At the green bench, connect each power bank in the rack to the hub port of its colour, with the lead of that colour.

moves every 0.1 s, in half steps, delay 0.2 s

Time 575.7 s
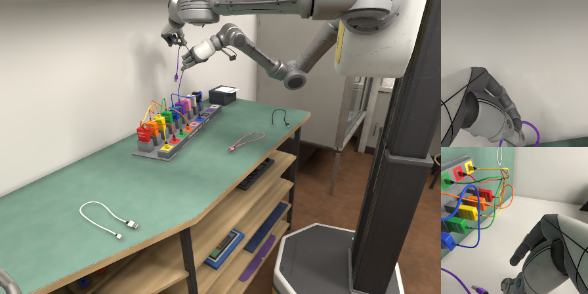C528 R462569561425553540453500412011t515531634i516570636m507547580r489543571e583585572 L456549580526582551589500454000t519454623i520445624m507451568r489453560e490504456

Lt505467480
Lt505467480
Lt505467480
Lt505467480
Lt505467480
Lt505467480
Lt505467480
R502502500500496502500 Lt505467480
R501506506499492508500 Lt505467480
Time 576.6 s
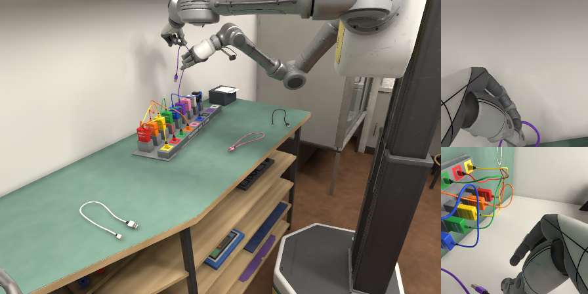C528 R462568561425553540453500412011t515531634i516570636m507547580r489543571e582585572 L456549580526582551589500454000t519454623i520445624m507451568r489453560e490504456

R502512514500484514500 Lt505467480
R503516520499476518500 Lt505467480
R502520524500472522500 Lt505467480
R502520526500470524500 Lt505467480
R502522526498470525500 Lt505467480
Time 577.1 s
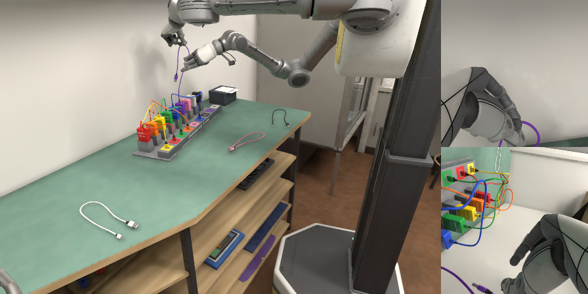C528 R462571564415544529466495406011t515531634i516570636m507547580r489543571e589585579 L456549580526582551589500454000t519454623i520445624m507451568r489453560e490504456

R500524526498470525500e524452571 Lt505467480
R498524527500472522500e507454556 Lt505467480
R496520525499474520500e489468530 Lt505467480
R486514516499478518500e472488501 Lt505467480
R477508508498484514500 Lt505467480
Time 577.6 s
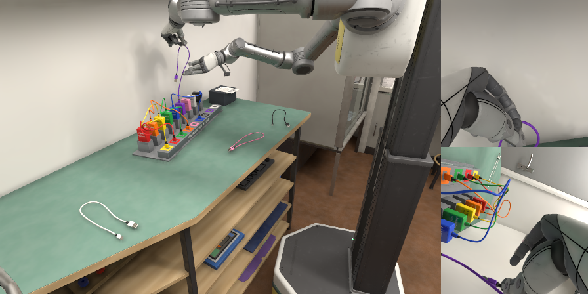C528 R461578571403523504493490401011t515531634i516570636m507547580r489543571e598576596 L456549580526582551589500454000t519454623i520445624m507451568r489453560e490504455

R469506499499490506500 Lt505467480
R467504495 Lt505467480
R473502494 Lt505467480
R481500495 Lt505467480
Lt505467480
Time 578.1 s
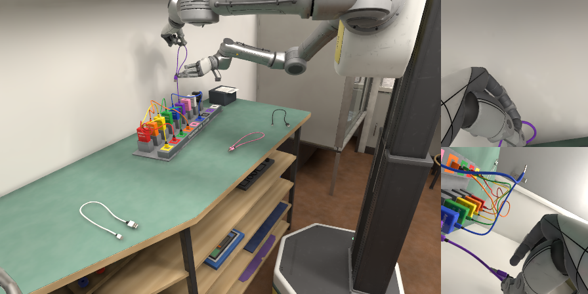C528 R453580573401515494505489401011t515531634i516570636m507547580r489543571e589574594 L456549580526582551589500454000t519454623i520445624m507451568r489453560e490504455

Lt505467480
Lt505467480
Lt505467480
Lt505467480
R498498498 Lt505467480
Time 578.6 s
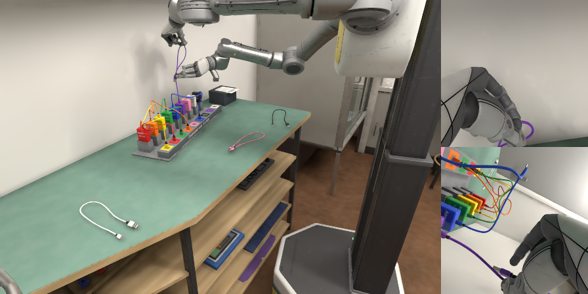C528 R451580572401515494504489401011t515531634i516570636m507547580r489543571e586574593 L456549580526582551589500454000t519454623i520445624m507451568r489453560e490504455

R492498499499500494500 Lt505467480
R490498500498498490500 Lt505467480
Lt505467480
R500498498500500498500 Lt505467480
Lt505467480
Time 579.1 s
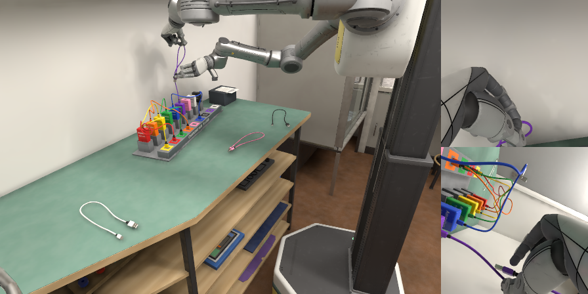C528 R449581573402519493505488401011t515531634i516570636m507547580r489543571e584572593 L456549580526582551589500454000t519454623i520445624m507451568r489453560e490504455

Rt500503500i500497500 Lt505467480
Rt501506500i501494500 Lt505467480
Lt505467480
Rt501505500i501494500 Lt505467480
Rt501505500i500494500 Lt505467480
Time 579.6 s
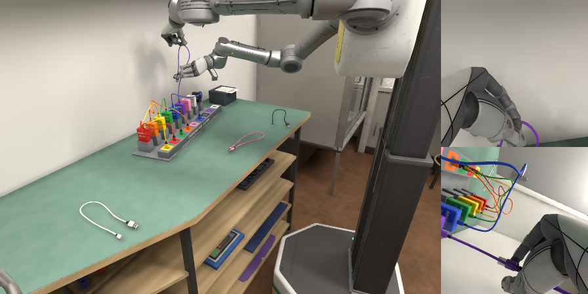C528 R449581573402520493505488401007t516534635i517567636m507547580r489543571e584572593 L456549580526582551589500454000t519454623i520445624m507451568r489453560e490504455

Rt501505500i500494500 Lt505467480
Rt501505500i501494500 Lt505467480
Rt501510497i502489496m500500499r500500499 Lt505467480
Rt503526490i505473488m500500497r500500497 Lt505467480
Rt505539480i508461478m500500496 Lt505467480
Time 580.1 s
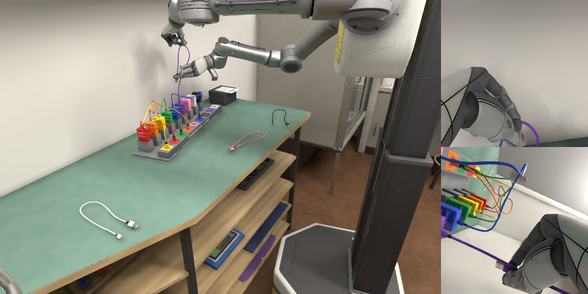C528 R449581573402520493505488401000t517540635i518560637m507547580r489543571e584572593 L456549580526582551589500454000t519454623i520445624m507451568r489453560e490504455

R506498497t505540479i508460477r500500497 L501500494t505467480
R512502498502502498500t505540479m500500497r500500497 L500504488t505467480
R522508500501504494500t505539479m500500497r500500497 L501510484t505467480
R535516504501506492500t505539479m500500497r500500497 L511518482t505467480
R550526508500508490500t505539479m500500497r500501497 L526528486t505467480
